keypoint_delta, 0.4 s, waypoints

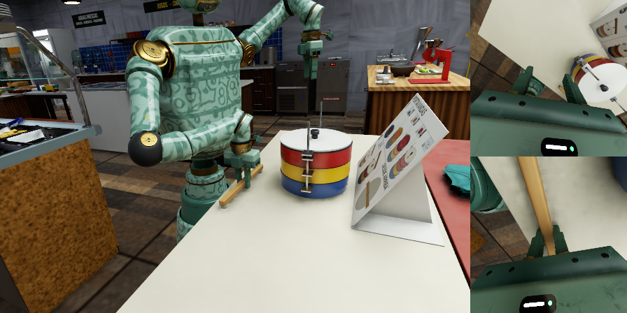R -2 429 806, 0 100 0, 87 0 -49, 19. L 281 124 1084, 1 100 0, 12 0 -99, 60. Base. Camera 446, -3 38 93, 100 7 0

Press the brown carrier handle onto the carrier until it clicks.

R499490500517500491484500510 B500500500
